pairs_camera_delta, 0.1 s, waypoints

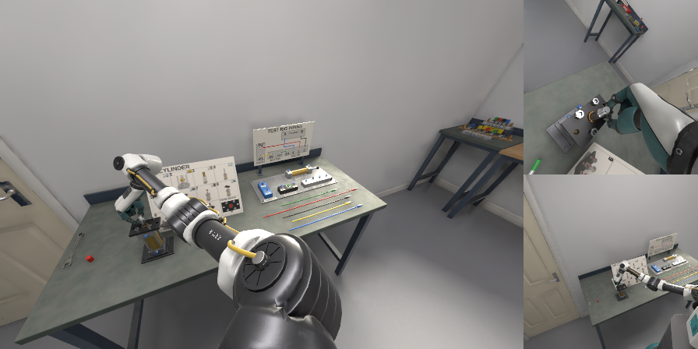R -473 173 667, 0 82 58, -74 39 -55, 0, tips 5 39 124, 26 53 125, 7 45 70, -10 41 63, -22 41 56. Base. Head -74 35. Camera 1564, 0 -82 -57

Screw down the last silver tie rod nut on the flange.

position x=-1 y=+0 z=+0 rotation rx=+0.3 ry=-0.6 rz=+0.3 thumb thumb_x=+8 thumb_y=+9 thumb_z=-1 index index_x=-4 index_y=-9 index_z=-2 middle middle_x=+0 middle_y=+0 middle_z=-1 ring ring_x=+0 ring_y=+0 ring_z=+0 little little_x=+0 little_y=+0 little_z=+0 | base forward=+0 left=+0 turn_left=+0.0 | head pan=+1.0 tilt=+0.4
